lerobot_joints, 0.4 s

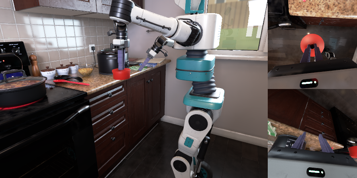R joints 71 41 -80 134 41 -85 71, 453 -81 980, 59 19 -79, -31 95 0, 59. L joints 117 50 -109 113 103 -84 -111, 429 220 1042, 7 1 -100, 15 -99 0, 16. Torso joints 400. Base. Camera -139 1048 1226, 48 -82 -31, -87 -50 -3
{"right_j1.pos": 71.1, "right_j2.pos": 40.9, "right_j3.pos": -80.2, "right_j4.pos": 133.5, "right_j5.pos": 41.5, "right_j6.pos": -85.4, "right_j7.pos": 71.3, "right_grip.pos": 46, "left_j1.pos": 117.1, "left_j2.pos": 49.9, "left_j3.pos": -108.7, "left_j4.pos": 113.1, "left_j5.pos": 103.0, "left_j6.pos": -84.4, "left_j7.pos": -111.4, "left_grip.pos": 13, "t1.pos": 400.3, "forward.pos": 0.0, "left.pos": 0.0, "turn_left.pos": 0.0}

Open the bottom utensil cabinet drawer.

{"right_j1.pos": 71.2, "right_j2.pos": 40.9, "right_j3.pos": -79.9, "right_j4.pos": 133.5, "right_j5.pos": 41.8, "right_j6.pos": -85.6, "right_j7.pos": 71.2, "right_grip.pos": 46, "left_j1.pos": 117.2, "left_j2.pos": 49.8, "left_j3.pos": -108.3, "left_j4.pos": 112.9, "left_j5.pos": 103.2, "left_j6.pos": -84.8, "left_j7.pos": -111.5, "left_grip.pos": 0, "t1.pos": 388.9, "forward.pos": 0.0, "left.pos": 0.0, "turn_left.pos": 0.0}
